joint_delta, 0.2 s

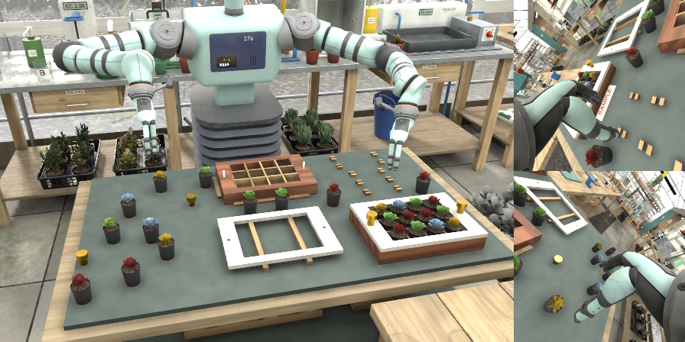R joints 52 83 -38 121 86 -84 78, 498 -302 175, 0 0 -100, 100 0 0, 81, tips 13 -10 103, 18 89 104, 3 90 105. L joints 58 65 -43 78 103 -65 6, 614 329 109, 0 0 -100, -86 51 0, 58, tips 13 -4 105, 17 -74 106, 4 -74 106. Torso joints 236. Base. Camera 1617 -262 699, -85 18 -49, 21 98 0

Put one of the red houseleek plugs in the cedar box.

Rt500500500i500500500m500500500 L504504503425479512518501t500500500i500500500m500500500 B500500500
